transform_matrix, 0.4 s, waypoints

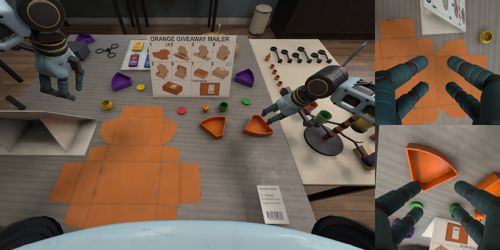R 484 -330 165, 23 11 -97, -40 91 1, 38, tips 18 -27 131, 19 27 131, -19 27 132, -19 -27 131. L 448 335 340, 2 35 -94, 100 -8 0, 21, tips 19 19 131, 19 -19 131, -19 -19 131, -19 19 131. Base. Head 0 57. Camera 123 -1 658, 54 0 -84, 0 -100 0
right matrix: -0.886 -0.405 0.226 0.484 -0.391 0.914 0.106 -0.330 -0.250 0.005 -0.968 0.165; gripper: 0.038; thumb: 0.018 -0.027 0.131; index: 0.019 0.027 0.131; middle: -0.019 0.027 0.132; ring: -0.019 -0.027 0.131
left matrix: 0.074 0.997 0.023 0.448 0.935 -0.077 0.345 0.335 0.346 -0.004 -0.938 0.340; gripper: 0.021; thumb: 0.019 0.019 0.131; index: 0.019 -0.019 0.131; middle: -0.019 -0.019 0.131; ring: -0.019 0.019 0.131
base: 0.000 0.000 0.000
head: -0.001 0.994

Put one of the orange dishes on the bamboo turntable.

right matrix: -0.966 0.185 0.179 0.484 0.182 0.983 -0.032 -0.330 -0.181 0.002 -0.983 0.143; gripper: 0.015; thumb: 0.018 -0.013 0.128; index: 0.019 0.009 0.126; middle: -0.019 0.008 0.126; ring: -0.019 -0.007 0.125
left matrix: 0.073 0.997 0.023 0.448 0.936 -0.077 0.345 0.335 0.345 -0.003 -0.938 0.340; gripper: 0.022; thumb: 0.019 0.019 0.132
head: -0.003 0.994
